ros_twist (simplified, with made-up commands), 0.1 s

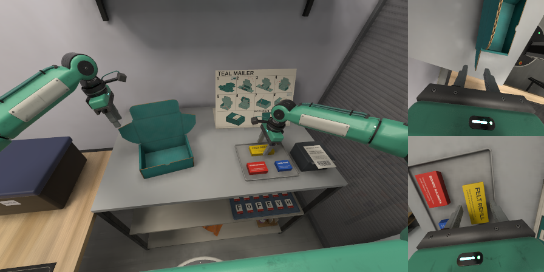R 599 -332 44, 1 12 -99, 100 1 1, 66. L 643 275 218, -3 -15 -99, -98 -20 6, 39. Base. Head -6 46. Camera 136 -8 625, 69 -7 -72, -10 -100 0

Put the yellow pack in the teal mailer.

right_twist: {linear: {x: -0.002, y: -0.002, z: -0.046}, angular: {x: 0.00, y: 0.00, z: 0.00}}
right_gripper: {position: 0.066}
left_twist: {linear: {x: 0.000, y: 0.000, z: 0.000}, angular: {x: 0.00, y: 0.00, z: 0.00}}
left_gripper: {position: 0.039}
cmd_vel: {linear: {x: 0.000, y: 0.000}, angular: {z: 0.00}}
head: {pan: 0.00, tilt: 0.00}
